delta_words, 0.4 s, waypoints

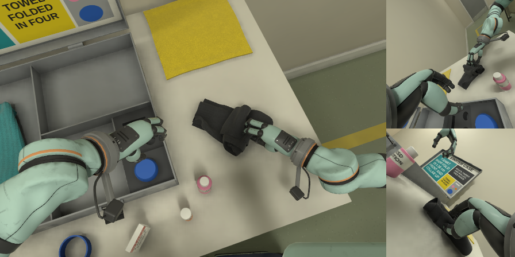R 108 647 237, -48 78 39, -61 -62 49, 7, tips 13 33 103, 18 52 105, 3 54 105. L -102 503 166, 9 99 11, -63 15 -76, 35, tips 12 -15 104, 18 -63 106, 3 -63 105. Base. Camera 666, -4 93 37, 100 5 0

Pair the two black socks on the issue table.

R up 2 tipnear 1 close 7t502513495i500488496m500495498 L right 0 tipaway 0 B500500500
